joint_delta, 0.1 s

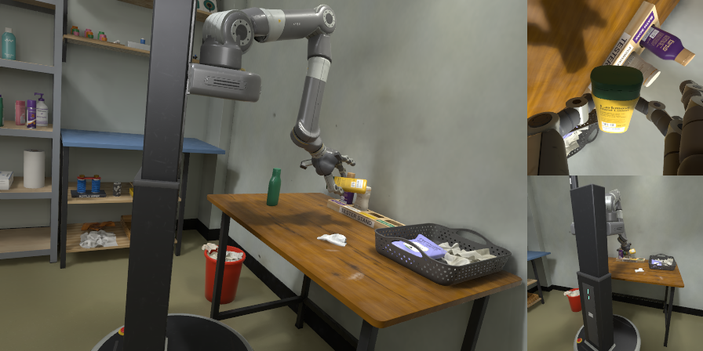R joints -29 66 -13 128 17 -76 4, 569 143 913, 73 25 -64, 35 67 65, 52, tips 0 -40 176, 30 100 175, 0 36 178, -30 100 175. Torso joints 967. Base. Camera -46 -1096 1162, 23 95 -19, 97 -21 13

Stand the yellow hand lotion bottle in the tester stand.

R599509571479519416652485t500521495i500500500m500471491r500500500 B500500500
